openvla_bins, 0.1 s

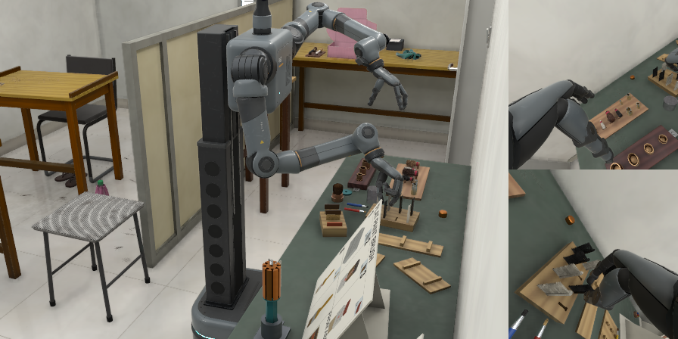R 426 100 1788, -18 98 2, 89 17 -42, 5, tips 17 31 124, 25 62 125, 6 44 75, -13 40 67. L 490 -242 2067, -6 96 26, -89 -17 42, 96, tips 17 13 122, 29 -106 123, 6 -107 125, -18 -107 121. Base. Camera 885, -1 -92 -39

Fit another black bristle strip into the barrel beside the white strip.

128 128 128 128 128 128 0 128 129 128 128 127 127 128 128 128 128 128 128 128 128 128 128 128 128 255 128 128 128 128 128 128 128 128 128 128 128 128 128 128 128
